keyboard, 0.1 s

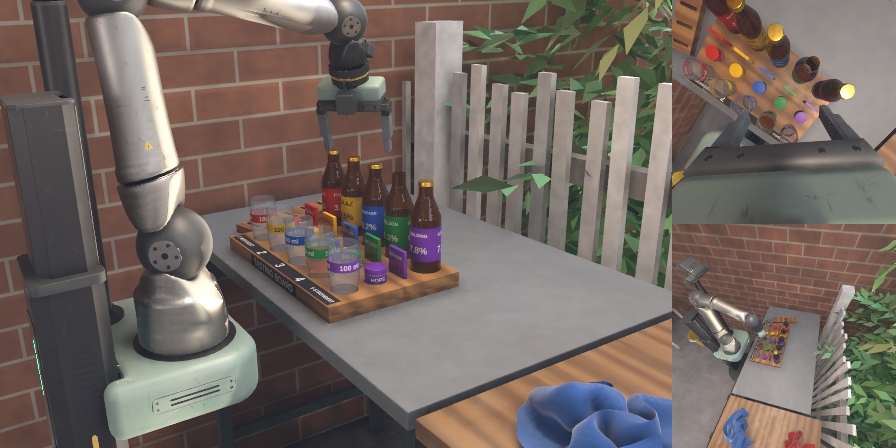R 31 254 1220, 9 97 25, 95 0 -31, 100. Base. Camera 522, -1 32 95, 100 3 0

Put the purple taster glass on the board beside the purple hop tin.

> r1
